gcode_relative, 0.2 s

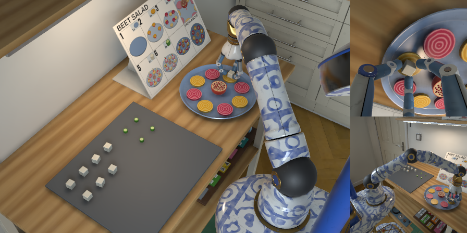R 467 -433 40, -1 1 -100, 1 100 1, 30, tips 0 -22 146, 21 12 146, -20 12 146. Base. Camera -30 672 1127, 38 -55 -75, -82 -57 0

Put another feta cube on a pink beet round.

G91 G1 X5.0 Y14.0 Z16.3 A0.0 B0.0 C0.5 S43.6
M100 (thumb) 0.0 -1.1 0.0
